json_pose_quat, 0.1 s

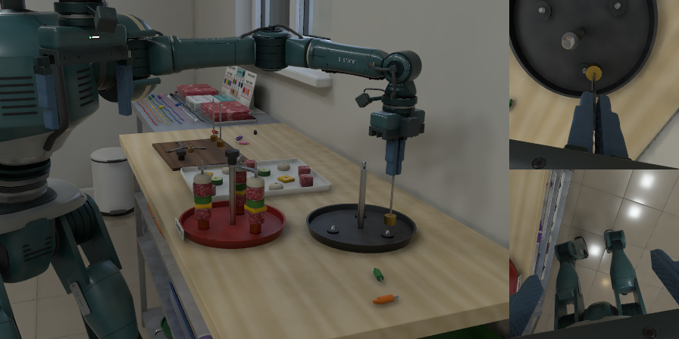R 346 -69 333, 0 0 -100, 0 -100 0, 110. L 527 519 151, 0 0 -100, 28 96 0, 4. Base. Camera 1041 -521 499, -62 72 -30, 76 65 0
{"right": {"position": [0.346, -0.069, 0.333], "rotation": [0.000, -1.000, 0.000, 0.001], "gripper": 0.110}, "left": {"position": [0.527, 0.519, 0.151], "rotation": [0.001, -0.142, -0.990, -0.001], "gripper": 0.004}, "base": [0.000, 0.000, 0.000]}

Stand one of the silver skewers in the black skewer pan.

{"left": {"position": [0.531, 0.506, 0.149], "rotation": [-0.002, -0.126, -0.992, 0.000], "gripper": 0.000}}
